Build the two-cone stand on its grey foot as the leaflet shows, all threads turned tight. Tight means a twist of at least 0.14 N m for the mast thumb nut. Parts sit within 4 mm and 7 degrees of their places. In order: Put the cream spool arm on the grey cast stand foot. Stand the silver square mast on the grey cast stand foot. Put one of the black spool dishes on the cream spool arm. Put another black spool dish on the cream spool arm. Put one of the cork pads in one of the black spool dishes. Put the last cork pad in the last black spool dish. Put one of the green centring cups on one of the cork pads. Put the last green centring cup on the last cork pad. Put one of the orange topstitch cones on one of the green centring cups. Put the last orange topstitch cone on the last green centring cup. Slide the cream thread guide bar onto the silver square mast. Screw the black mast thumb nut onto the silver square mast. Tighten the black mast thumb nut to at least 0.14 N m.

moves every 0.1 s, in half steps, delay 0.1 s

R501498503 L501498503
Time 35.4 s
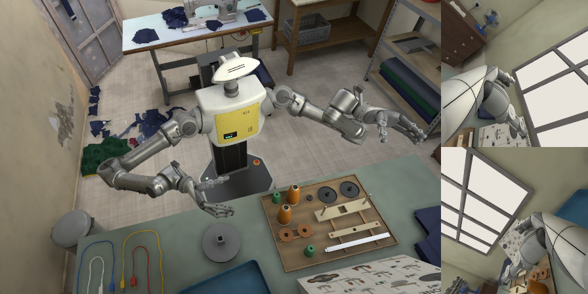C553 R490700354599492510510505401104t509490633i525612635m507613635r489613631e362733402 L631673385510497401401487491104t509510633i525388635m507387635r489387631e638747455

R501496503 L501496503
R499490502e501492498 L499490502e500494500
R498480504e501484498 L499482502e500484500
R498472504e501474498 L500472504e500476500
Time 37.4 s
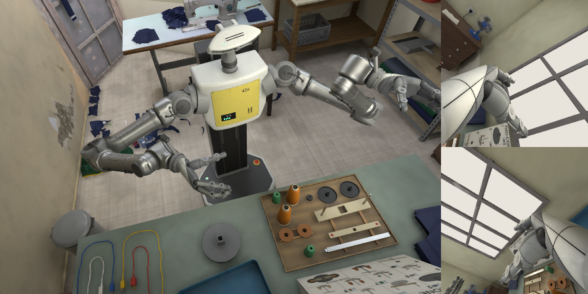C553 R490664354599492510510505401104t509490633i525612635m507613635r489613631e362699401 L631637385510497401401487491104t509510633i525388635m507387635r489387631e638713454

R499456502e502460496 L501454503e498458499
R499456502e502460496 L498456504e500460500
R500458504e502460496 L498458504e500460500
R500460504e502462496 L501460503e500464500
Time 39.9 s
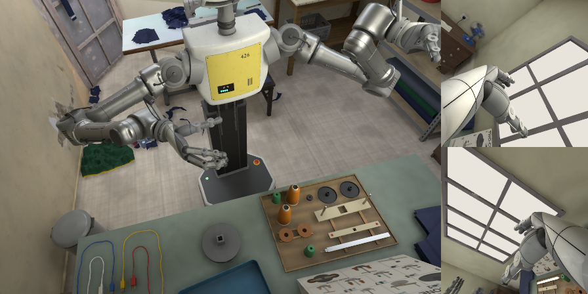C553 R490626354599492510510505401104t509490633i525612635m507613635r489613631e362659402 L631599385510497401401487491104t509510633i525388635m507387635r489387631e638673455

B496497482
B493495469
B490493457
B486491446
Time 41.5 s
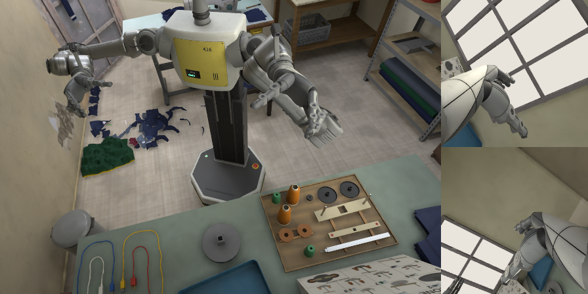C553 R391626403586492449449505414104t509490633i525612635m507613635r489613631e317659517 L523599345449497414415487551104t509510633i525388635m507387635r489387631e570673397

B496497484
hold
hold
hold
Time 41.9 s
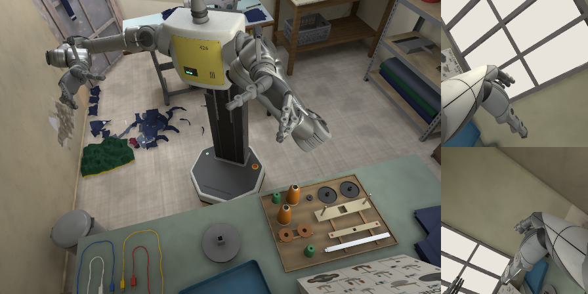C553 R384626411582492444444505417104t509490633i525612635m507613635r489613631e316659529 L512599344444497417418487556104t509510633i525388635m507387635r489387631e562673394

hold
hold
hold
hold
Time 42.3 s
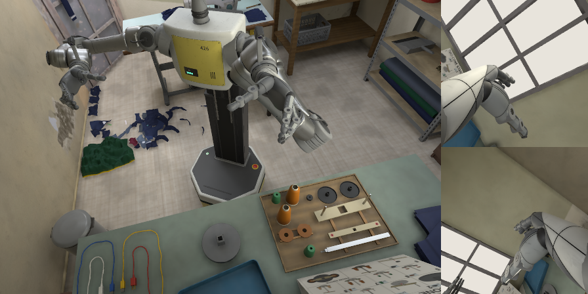C553 R384626410583492444444505417104t509490633i525612635m507613635r489613631e316659529 L513599344444497417418487556104t509510633i525388635m507387635r489387631e562673394

hold
E502500
E518504
E547510
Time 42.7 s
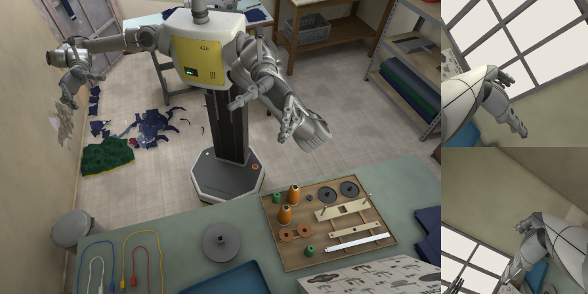C553 R384626410583492444444505417104t509490633i525612635m507613635r489613631e316659529 L513599344444497417418487556104t509510633i525388635m507387635r489387631e563673394

E582517
E610522
E623524
E618523
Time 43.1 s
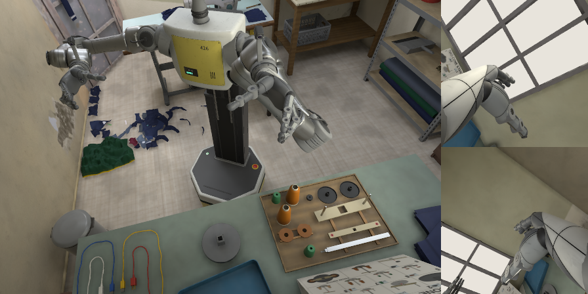C553 R384626410583492444444505417104t509490633i525612635m507613635r489613631e316659529 L513599344444497417418487556104t509510633i525388635m507387635r489387631e563673394

E594519
E558512
hold
hold
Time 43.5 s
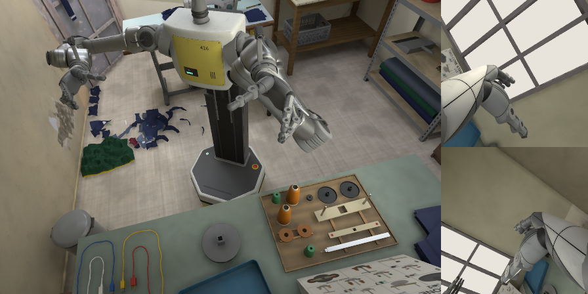C553 R384626410583492444444505417104t509490633i525612635m507613635r489613631e316659529 L513599344444497417418487556104t509510633i525388635m507387635r489387631e563673394

hold
hold
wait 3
Lr500503500
Lr499526500
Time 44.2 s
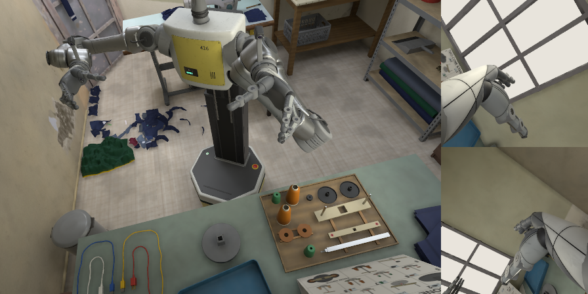C553 R384626410583492444444505417104t509490633i525612635m507613635r489613631e316659529 L513599344444497417418487556104t509510633i525388635m507387635r489387631e563673394

Li501500500r499558481
Lr500562454
Lr501537447
Lr502512465
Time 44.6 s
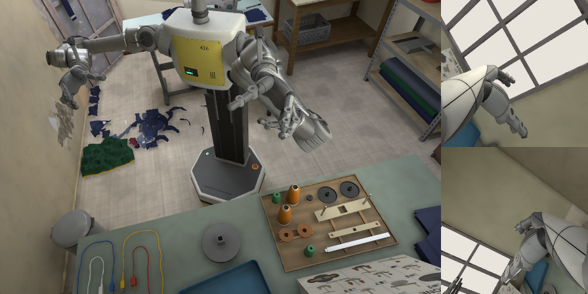C553 R384626410583492444444505417104t509490633i525612635m507613635r489613631e316659529 L513599344444497417418487556104t509510633i526388635m507387635r488453598e563673394

Lr501502487
Lr501500493
L505504503501500498500t501496501i500503501m500502500
L521526507507504495500t501493501i500506501m500506500
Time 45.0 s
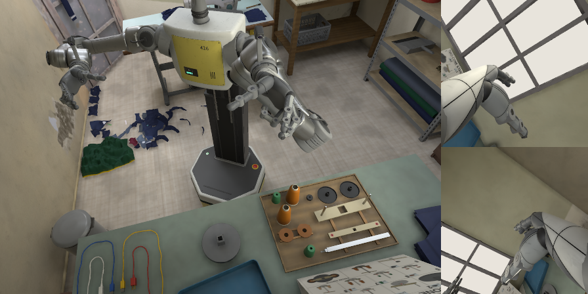C553 R384626410583492444444505417104t509490633i525612635m507613635r489613631e316659529 L513599344444497417418487556104t509510633i526388635m507387635r489457573e562673394

L539552512513508489500t502490500i500509500m500509500
L555574517518510485500t502490500i500510500m500510500e558550553
L564586517521512482500t502491500i500509499m500510500e564556565
L564590517522512480500t501497500i500504500m500505500e561556571
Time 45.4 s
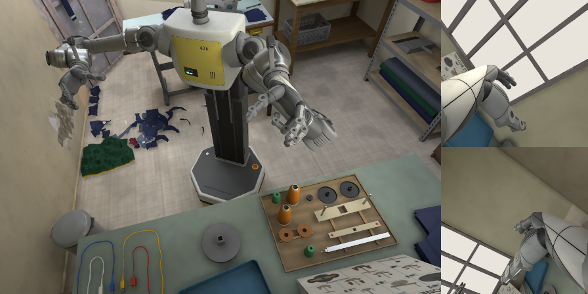C553 R384626410583492444444505417104t509490633i525612635m507613635r489613631e316659529 L521612346440510421420488559083t511498634i526399636m506398635r490456571e570680400

L562592516522512478500t500497500i500504500m500505500
L562592516522512478500t500490500i500504500m500505500r500500499
L562590516522514478500t500499500i500501500m500501500r499500500
L562590516522514478500t500494500i500503500m500504500
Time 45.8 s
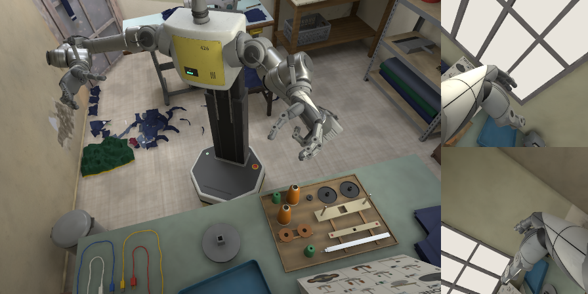C553 R384626410583492444444505417104t509490633i525612635m507613635r489613631e316659529 L533632350436531430425490565068t512490634i526406635m506405635r490456571e582692416

L562592516521512475500t499504500i500499500m500499500
L562592516519512474500
L560592515518514476500r501500500
L560592515518514476500
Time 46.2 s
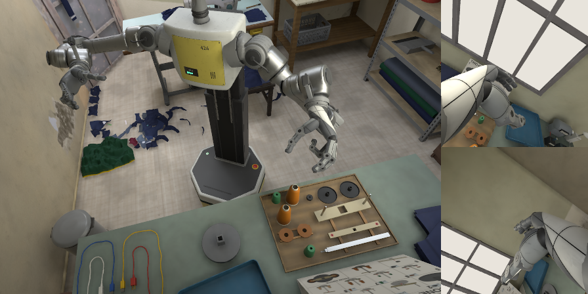C553 R384625410583492444444505417104t509490633i525612635m507613635r489613631e316659529 L546652353436551442430493571071t511493634i526405636m506405635r489456571e589701433

L560592515518512476500
L560592515519512474500
L560592515517514473500
L557594516516514475500
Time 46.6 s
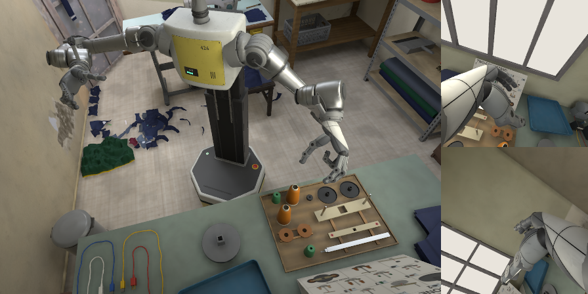C553 R384625410583492444444505417104t509490633i525612635m507613635r489613631e316659528 L559672356442569456437496577072t511493634i526405635m506405635r490456571e594706449

L557594516515514474500
L557592516515514474500
L557592516515514474500
L557594516513514473500e516492553
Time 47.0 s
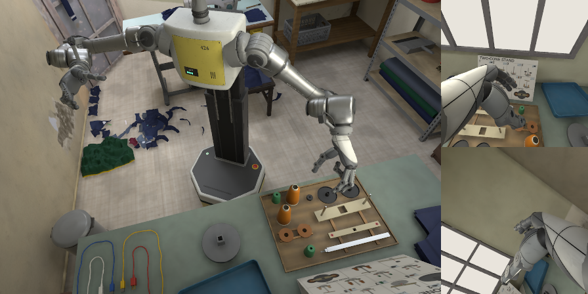C553 R384625410583492444444505417104t509490633i525612635m507613635r489613631e316659528 L571693360452583470445498583072t511493634i526405635m506405635r490456571e598708462

L557594516514514471500
L559594517512514470500
L557594516511514472500
L555596517511514472500
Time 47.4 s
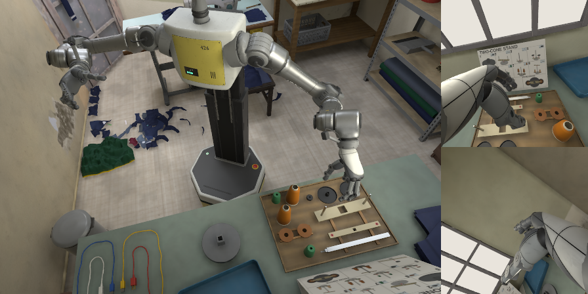C553 R385625410583492444444505417104t509490633i525612635m507613635r489613631e316659528 L584713363467593483454500589072t511493634i526405635m506405635r490456571e601706472

L555594517511514472500
L557594518509514471500
L557596518509514471500
L555596517508514470500
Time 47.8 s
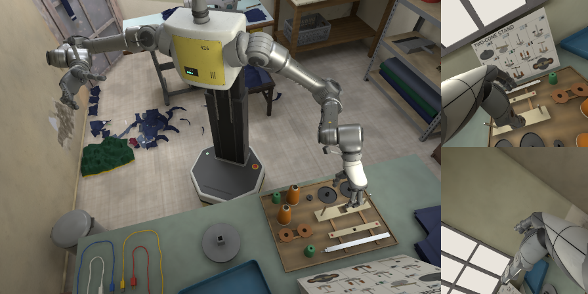C553 R384625410583493444444505417104t509490633i525612635m507613635r489613631e316659528 L596734366485599493464501593073t511493634i526405635m506405635r490456571e602705479

L553592516507514472500
L547580515506514476500
L536562513504510480500
L520536509502506488500
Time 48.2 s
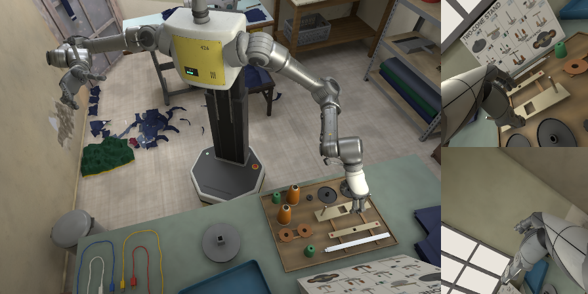C553 R385625410583493444444505417104t509490633i525612635m507613635r489613631e316659528 L608752369503600500474501597073t511493634i526405635m506404635r490456571e601706482

L507512504
hold
hold
hold
hold
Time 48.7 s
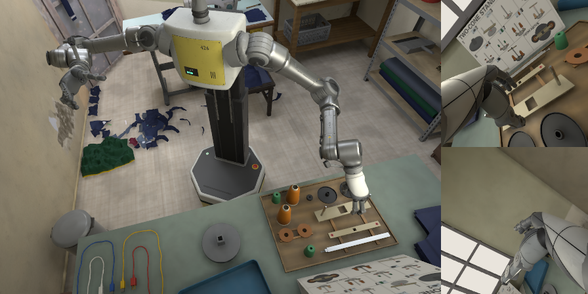C553 R385625410583492444444505417104t509490633i525612635m507613635r489613631e316659528 L609755370507600500476502597073t511493634i526405635m506404635r490456571e601707483

hold
hold
L498496503
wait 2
L499502502
L496516500498498499500t500497500i500504500m500504500
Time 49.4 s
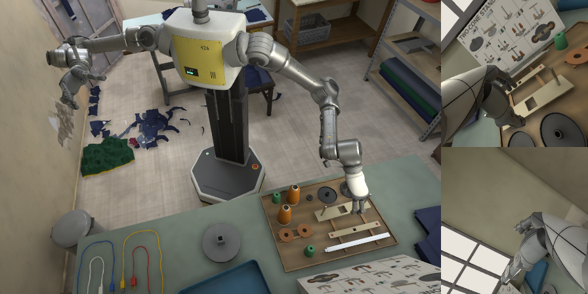C553 R384625410583492444444505417104t509490633i525612635m507613635r489613631e316659528 L609755370507600500476502597073t511493634i526405635m506404635r490456571e601707483

L491530495t501494500i500505500m500505500
L493542496t501496500i500505500m500505500
L498546499t501496500i500505500m500505500
L503544504t501496500i500505500m500505500
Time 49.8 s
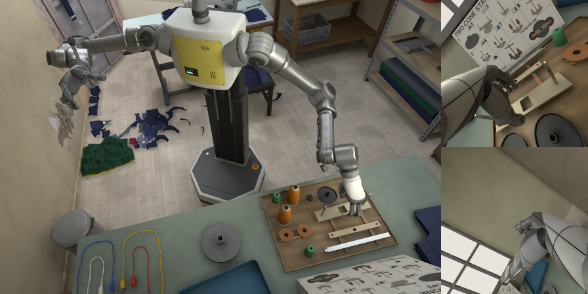C553 R384626410583493444444505417104t509490633i525612635m507613635r489613631e316659528 L608762369507600500475502597063t512489634i526410635m506410635r490456571e598710482

L503536504i500503500
L502526501t500496500i500502500
L502520501t501486498i499507499m500507498r500500497
L501510503t500499500i500501500m500501500r499500500
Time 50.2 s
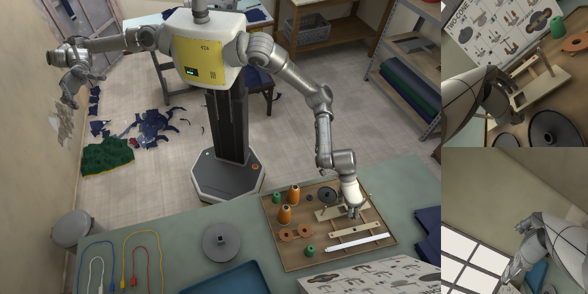C553 R385625410583493444444505417104t509490633i525612635m507613635r489613631e316659528 L609769369507600500475502597054t513484634i526414635m506414635r490456571e595714482

L501504503i500498500m500498500r500500501
Lt499507501
Lt499503500
Lt500498500i500502500m500502500
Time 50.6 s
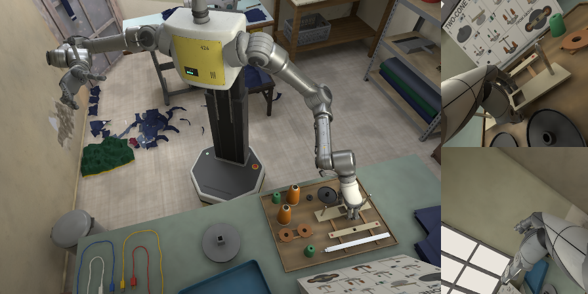C553 R384625410583492444444505417104t509490633i525612635m507613635r489613631e316659528 L609771369508600499475502597054t513485634i525414635m506414635r490456572e595714482

Lt501493500i500506500m500505500
Lt502490500i500509500m500509500
Lt502489500i500510500m500510500
Lt500499500i500501500m501500500
Lt501489498i499504499m500502499r500500498
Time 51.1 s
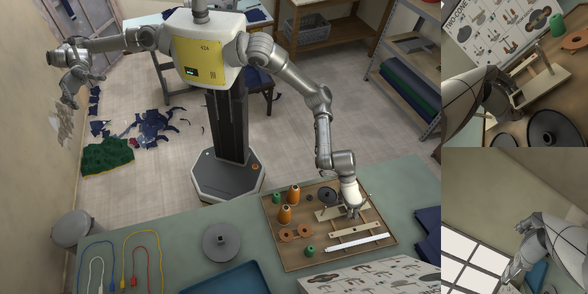C553 R384625410583492444444505417104t509490633i525612635m507613635r489613631e316659528 L609771369508600499475503597042t514479635i526421636m506420636r490456572e595714482

Lt502479495i499508498m500507497r500500497
L499498502t502474493i499511498m499511497r500500497
L499494502t502476494i499512498r500500497
L499480502t502474493i499515497m500514496r500500497
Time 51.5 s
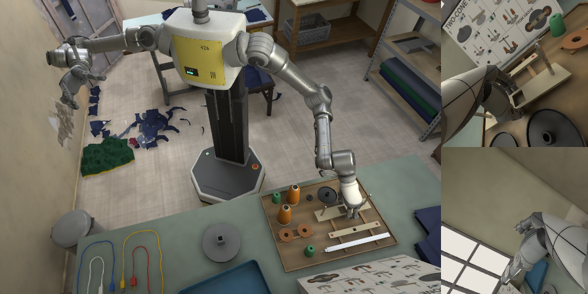C553 R385625410583492444444505417104t509490633i525612635m507613635r489613631e316659528 L609771369508600499475502597040t514476634i526420635m506419635r490456568e595714482

L502460501t502475493r500500497
L502432501t502474493r500500497
L497408501t502474493r500500497
L493392501t502474493i498514497r500499497
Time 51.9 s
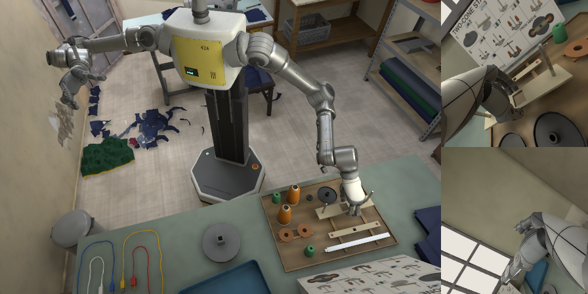C553 R385625410583493444444505417104t509490633i525612635m507613635r489613631e316659528 L609761369508600499475503597040t514477634i526421636m507420635r490456565e597712482

L483386497t502474493r500499497
L459396491t502474493
L431414484t502474493r499499498
L407446478t502474493e499496452
